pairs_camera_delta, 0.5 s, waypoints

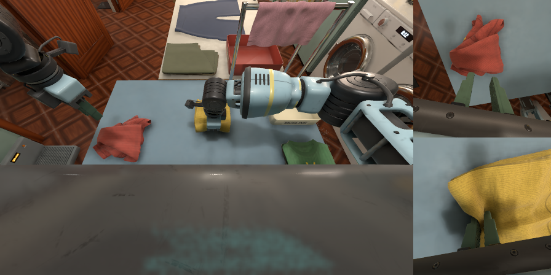R 24 -52 586, 0 33 94, 0 -94 33, 8. L -325 -69 388, 0 44 90, 90 38 -19, 28. Base. Head 0 63. Camera 1317, 0 -45 -89

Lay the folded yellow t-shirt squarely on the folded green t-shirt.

R: position x=+1 y=-21 z=-27 rotation rx=-3.5 ry=+0.0 rz=+0.0 grip=-4 | L: position x=+0 y=+0 z=+0 | base forward=+0 left=+0 turn_left=+0.0
